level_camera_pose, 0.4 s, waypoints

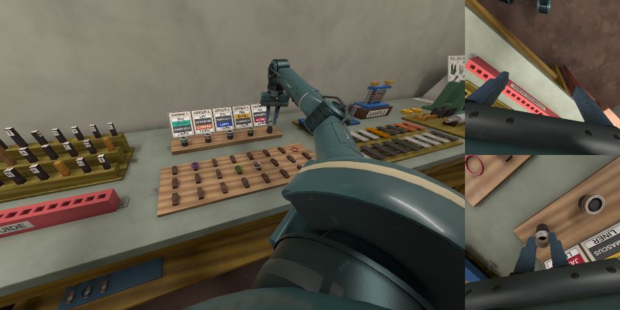R 174 277 663, 0 100 0, -100 0 7, 23. L -426 126 36, 0 100 0, -67 0 -74, 110. Base. Head -48 35. Camera 334, 0 57 82, 100 0 0
R543569416500600500400500507023 L394532259500600500433500426110 B500500500 E500500

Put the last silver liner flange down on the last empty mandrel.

R544572416500600500400500507020
